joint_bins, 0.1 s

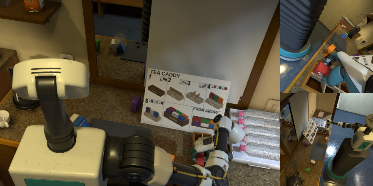R joints 12 47 71 82 -93 -98, 359 -466 85, 1 0 -100, 9 100 0, 26, tips 15 25 124, 24 67 125, 6 67 125, -10 43 56, -22 42 50. Torso joints 430. Base. Camera -453 -201 1230, 73 2 -68, 5 -100 3

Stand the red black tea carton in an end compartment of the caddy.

129 128 127 127 128 128 30 128 128 128 128 128 128 128 128 128 128 128 128 128 128 128 128 128 128 128
